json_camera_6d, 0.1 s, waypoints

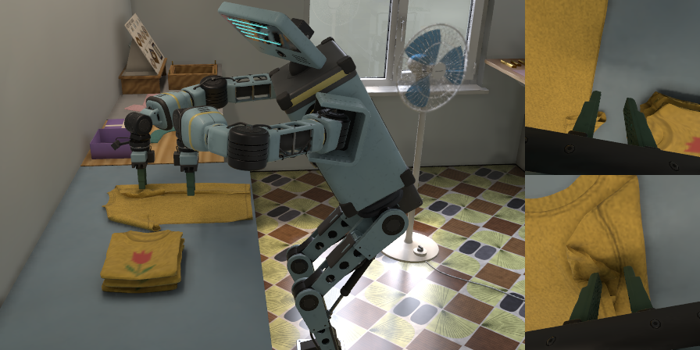R -406 29 1979, 0 95 33, -6 -33 94, 30. L -209 41 1713, 0 94 33, 5 33 -94, 31. Base. Camera 853, 0 -92 -40
{"right": {"position": [-0.406, 0.029, 1.979], "rotation": [-0.998, 0.021, -0.057, -0.061, -0.326, 0.944], "gripper": 0.030}, "left": {"position": [-0.209, 0.041, 1.713], "rotation": [0.999, -0.021, 0.049, 0.053, 0.334, -0.941], "gripper": 0.031}, "base": [0.000, 0.000, 0.000]}

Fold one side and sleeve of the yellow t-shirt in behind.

{"right": {"position": [-0.406, 0.033, 1.980], "rotation": [-0.998, 0.022, -0.057, -0.061, -0.326, 0.944], "gripper": 0.030}, "left": {"position": [-0.209, 0.041, 1.712], "rotation": [0.999, -0.016, 0.046, 0.048, 0.348, -0.936], "gripper": 0.031}, "base": [0.001, 0.000, 0.000]}
